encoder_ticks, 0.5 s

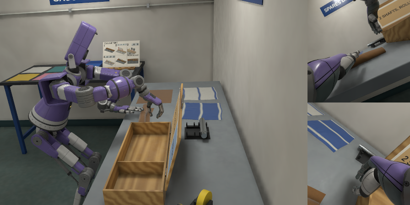R joints 127 46 -91 87 -108 70 -135, 636 -214 964, -9 0 -100, 100 0 -9, 22, tips 15 28 124, 21 65 125, 4 65 126, -13 66 122. L joints 111 14 -120 128 2 -107 128, 452 -32 842, 52 -13 -85, -86 -8 -51, 30, tips 55 -104 75, 27 -144 97, 4 -153 102, -18 -145 98. Torso joints 363. Base. Camera 832 -1695 1628, -12 92 -37, 99 11 -6
3493,2571,1011,3039,822,2842,509,22,15,28,124,21,65,125,4,65,126,-13,66,122,3312,2206,679,3499,2065,833,3508,30,55,-104,75,27,-144,97,4,-153,102,-18,-145,98,363,0,0,2048

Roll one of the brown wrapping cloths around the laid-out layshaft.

3493,2570,1011,3038,822,2842,509,22,15,27,124,21,65,125,4,65,126,-13,66,121,3299,2207,669,3487,2050,838,3512,30,55,-104,75,27,-144,97,4,-153,102,-18,-145,98,363,0,0,2048
